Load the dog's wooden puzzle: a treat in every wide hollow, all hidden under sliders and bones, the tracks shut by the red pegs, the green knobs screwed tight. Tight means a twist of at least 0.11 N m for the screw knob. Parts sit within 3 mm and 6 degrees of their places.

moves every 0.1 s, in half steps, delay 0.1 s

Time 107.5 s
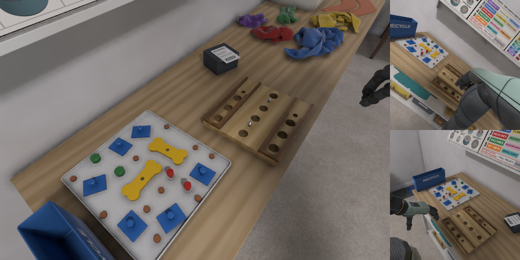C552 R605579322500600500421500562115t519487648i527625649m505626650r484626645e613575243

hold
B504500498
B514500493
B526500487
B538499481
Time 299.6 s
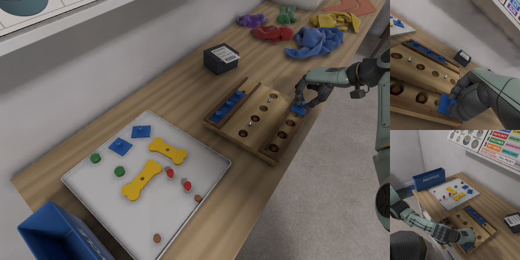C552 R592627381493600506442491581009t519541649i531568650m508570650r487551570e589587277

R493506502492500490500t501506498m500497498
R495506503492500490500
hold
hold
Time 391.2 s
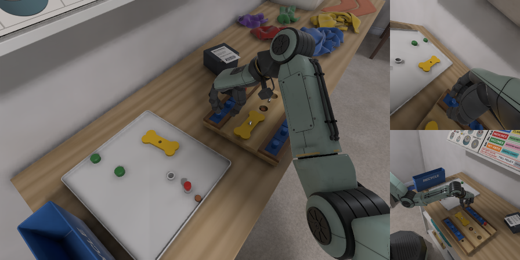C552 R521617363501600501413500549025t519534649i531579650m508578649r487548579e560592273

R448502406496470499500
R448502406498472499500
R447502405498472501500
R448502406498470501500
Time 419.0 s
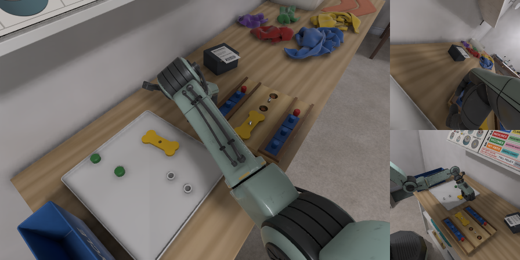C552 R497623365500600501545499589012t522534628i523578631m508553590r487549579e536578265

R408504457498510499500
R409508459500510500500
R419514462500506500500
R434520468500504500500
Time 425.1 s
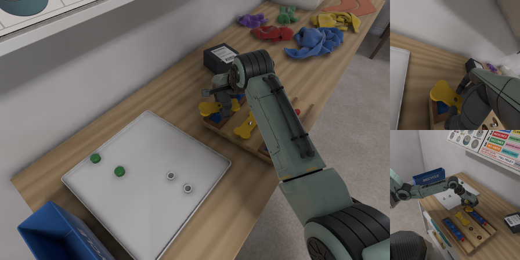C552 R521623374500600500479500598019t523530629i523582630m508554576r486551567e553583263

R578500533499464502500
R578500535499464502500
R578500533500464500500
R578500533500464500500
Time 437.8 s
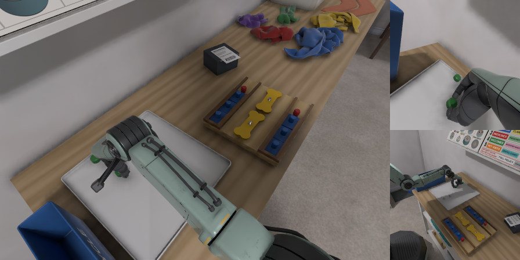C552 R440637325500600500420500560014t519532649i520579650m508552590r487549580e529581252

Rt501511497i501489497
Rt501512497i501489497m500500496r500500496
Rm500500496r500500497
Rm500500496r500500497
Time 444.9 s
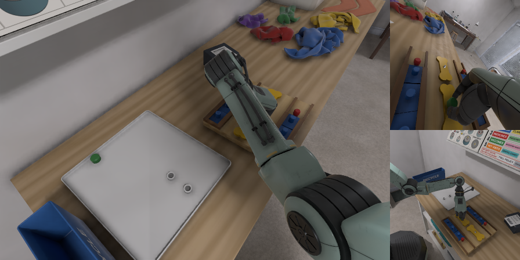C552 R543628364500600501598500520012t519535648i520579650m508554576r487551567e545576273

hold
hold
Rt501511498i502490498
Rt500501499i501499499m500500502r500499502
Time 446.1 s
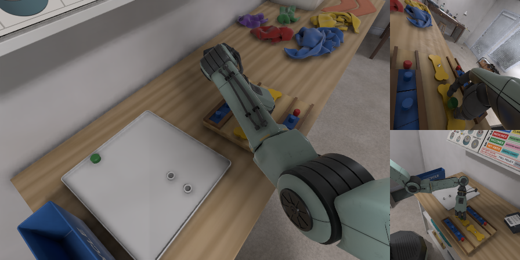C552 R543628364500600500600500507004t500540648i539573651m508554582r487550572e543572278

Rt510511499i494489497m500500502
Rt510506500i495493498r500500501
Rt511505500i495494498
Rt512505499i494494497
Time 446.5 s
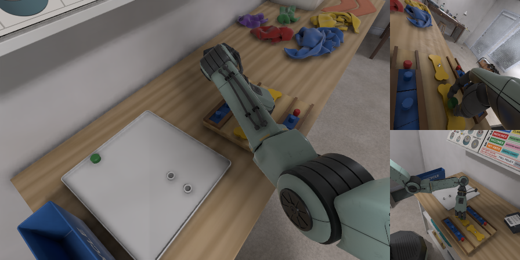C552 R543628364500600500600500507000t503543649i536571651m508554583r487550573e543572278

Rt512506498i493494497r500500501
Rt513507498i493493497
Rt513508497i492493497
Rt513509497i493491497
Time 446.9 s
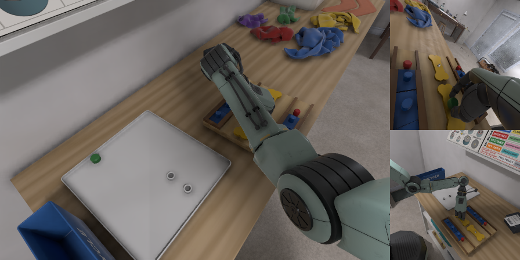C552 R543629364500600500600500507008t510538649i529576651m508554584r487550574e543572277

Rt511510497i494490497
Rt509511497
Rt502498499i498502499
Rt500495499i500504499
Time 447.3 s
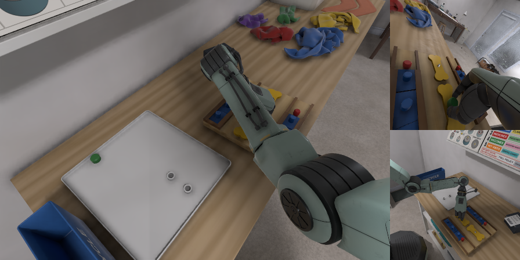C552 R543629364500600500600500507012t520535649i521579651m508554584r487550574e543572277

Rt497495500i502504500
Rt491498500i508501500
Rt485504500i514496500
Rt483509500i516492500
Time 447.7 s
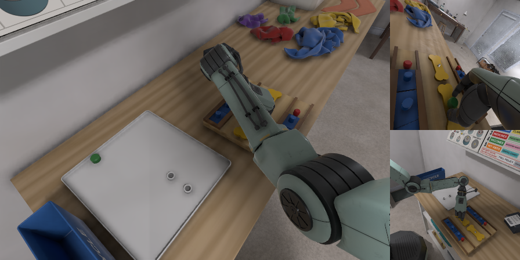C552 R543628364500600500600500507018t514531648i526583650m508554584r487550574e543572277

Rt488510500i511491500m500500501
Rt497510500i503491500
Rt506511499i496489498
Rt509512499i493488497
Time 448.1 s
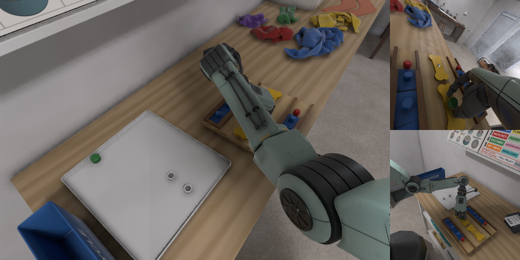C552 R543628364500600500600500507002t501542649i538572651m508554584r487550574e543572277

Rt510507500i495492498
Rt510506500i495493498
Rt511505499i494494497
Rt512506498i493494497
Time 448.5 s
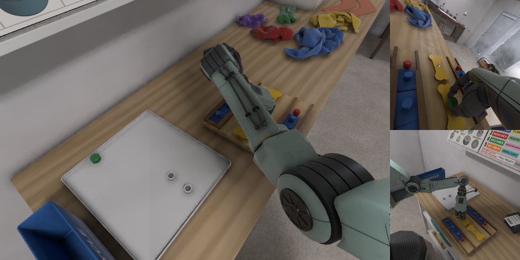C552 R543628364500600500600500507002t504542649i535572651m508554585r487550574e543572277

Rt513506498i493494497
Rt513508497i493492497
Rt513509497i493491497
Rt511510497i493490497
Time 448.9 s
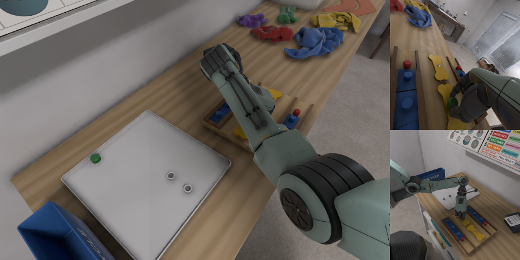C552 R543628364500600500600500507009t513537649i528577651m508554585r487550574e543572277

Rt509511497
Rt502499499i496501499
Rt500496499i499504499
Rt499495499i501504499
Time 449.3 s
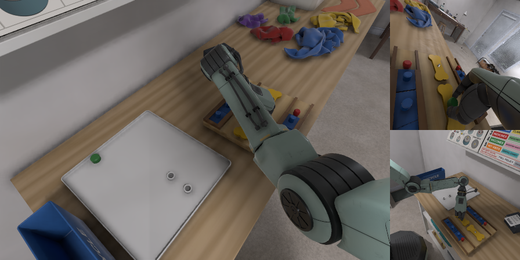C552 R543629364500600500600500507013t519535649i520580651m508554585r487550574e543572277

Rt494497500i505502500
Rt487501500i512498500
Rt483507500i516493500
Rt485510500i515491500
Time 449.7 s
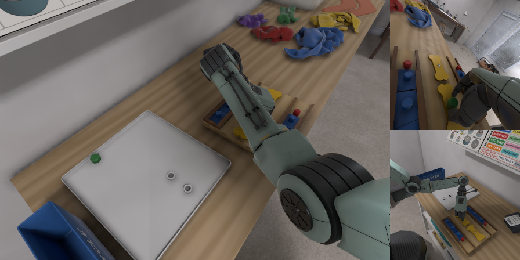C552 R543628364500600500600500507017t510532648i529582650m508554585r487550574e543572277

Rt493510500i506491500
Rt503511500i498490499
Rt509512499i493488497
Rt511507500i494492498
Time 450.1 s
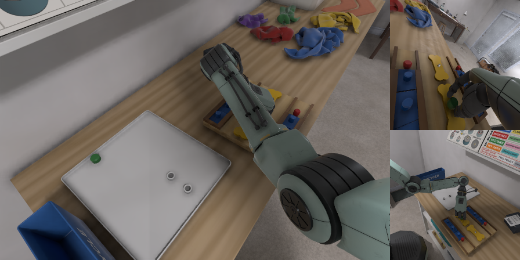C552 R543628364500600500600500507000t501543648i537571650m508554585r487550574e543572277

hold
Rt511505500i495494498
Rt511506498i494493497
Rt512506498i493494497
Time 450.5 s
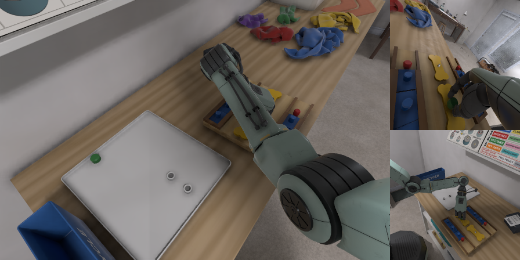C552 R543628364500600500600500507003t505541649i534573651m508554585r487550574e543572277

Rt513507497i493493496
Rt513508497i493492497
Rt512509497i493491497
Rt510511497
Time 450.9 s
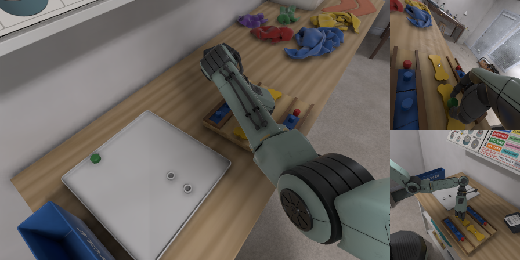C552 R543629364500600500600500507010t514536649i526578651m508554585r487550574e543572277

Rt504499500i496500500
Rt501497500i498503500
Rt500495500i499504500
Rt497496499i502503499
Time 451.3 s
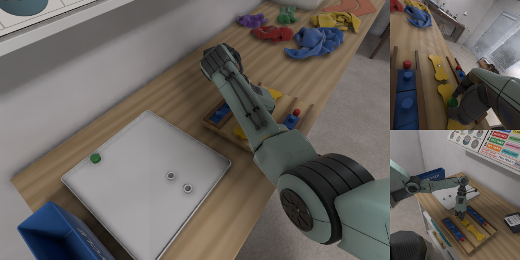C552 R543628364500600500600500507015t519534649i521581651m508554585r487550574e543572277

Rt490499500i509500500
Rt484505500i515495500
Rt483509500i516491500
Rt490510500i510491500
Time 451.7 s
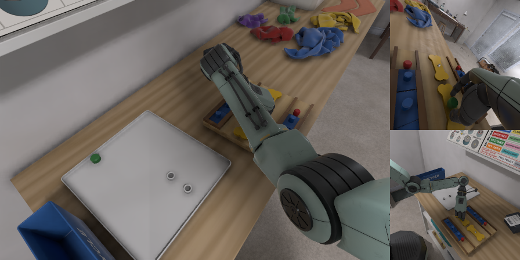C552 R543628364500600500600500507015t506533649i532580651m508554585r487550574e543572277

Rt500511500i502491499
Rt508512499i495489498
Rt510512499i493488497
Rt510506499i495493498
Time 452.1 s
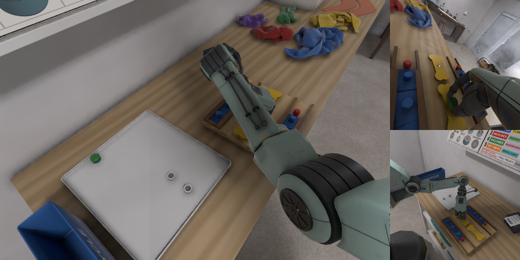C552 R543628364500600500600500507000t502543649i537570650m508554585r487550574e543572277

Rt510506499i495494497
Rt511505499i494494497
Rt512506498i493494497
Rt513507498i493494497
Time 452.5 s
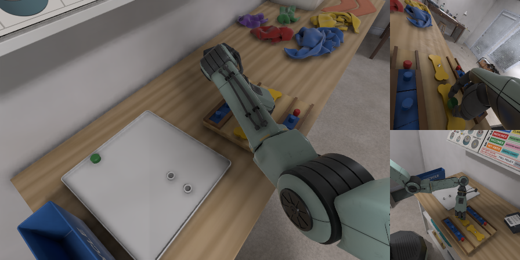C552 R543628364500600500600500507004t506540649i533573650m508554585r487550574e543572277

Rt513508497i493493497
Rt512509497i493491497
Rt511510497i494490497
Rt509511497i496489497
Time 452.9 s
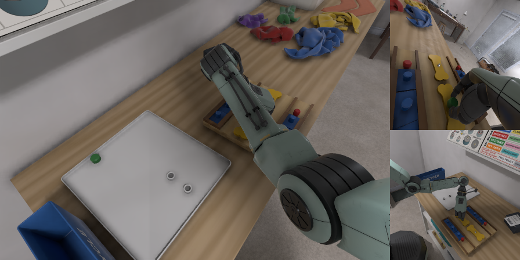C552 R543629364500600500600500507011t515536649i524578651m508554585r487550574e543572277

Rt502498500i497502500
Rt500495500i499504500
Rt499495500i501504500
Rt493498500i507501500
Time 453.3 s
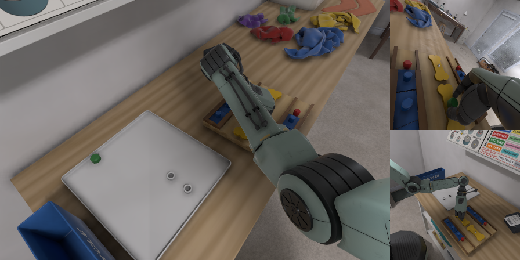C552 R543628364500600500600500507016t519533649i520582651m508554585r487550574e543572277

Rt486503500i513497500
Rt482508500i516493500
Rt487510499i513491499
Rt496510499i505491499
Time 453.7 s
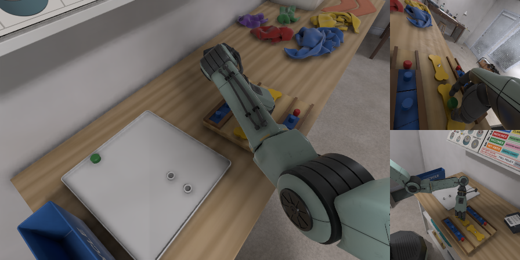C552 R543628364500600500600500507011t503535649i536578651m508554585r487550574e543572277

Rt505511499i497489498
Rt509511499i493488497
Rt510507500i494492498
Rt510506500i495494498
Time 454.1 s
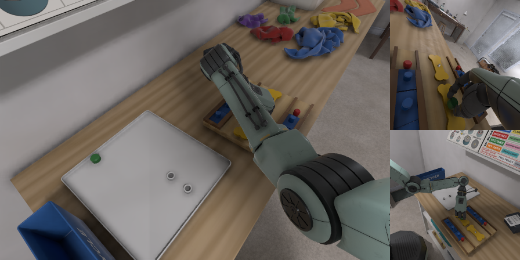C552 R543628364500600500600500507000t502543648i536570650m508554585r487550574e543572277

Rt511505499i495494498
Rt511506498i494494497
Rt512506498i493494497
Rt512507498i492493497
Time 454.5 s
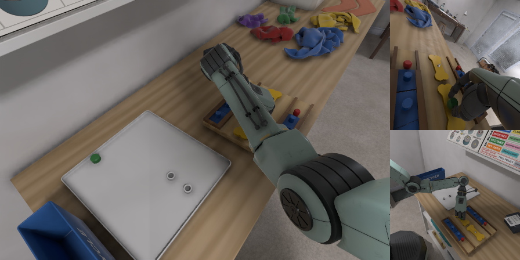C552 R543628364500600500600500507005t507539648i532574651m508554585r487550574e543572278

Rt513508497i493492497
Rt512510497i494491497
Rt510511497i495490497
Rt504499500i496501500
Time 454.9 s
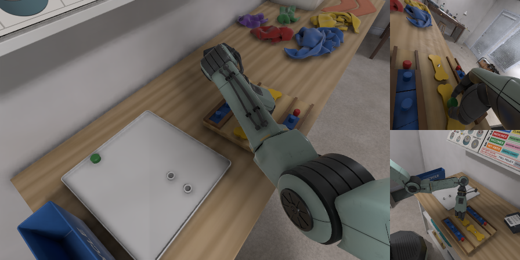C552 R543629364500600500600500507011t517536649i523578651m508554585r487550574e544572277

Rt501496500i498503500
Rt500495500i500504500
Rt496497500i504502500
Rt489500500i511499500
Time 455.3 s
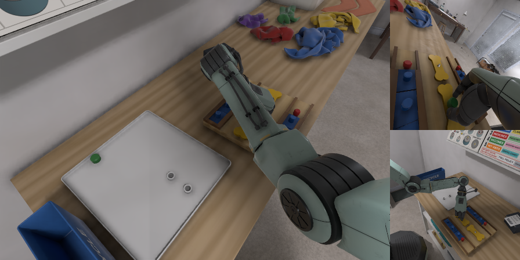C552 R543628364500600500600500507017t519532649i520582651m508554585r487550574e543572277

Rt484506500i516494500
Rt484509500i515491500
Rt491510499i508491499
Rt501511499i500490498
